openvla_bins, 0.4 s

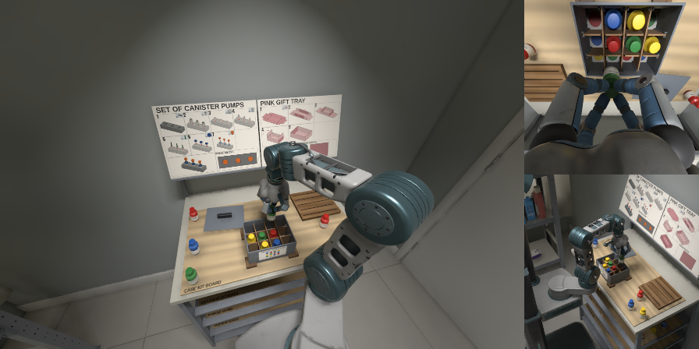R 39 127 693, -4 69 72, -85 -40 34, 17, tips 0 -18 156, 18 0 156, 0 17 156, -17 0 156. Base. Camera 704, 0 -80 -60

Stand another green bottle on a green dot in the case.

127 130 127 128 128 128 3 128 123 132 135 127 135 128 136 135 120 127 136 128 128 128
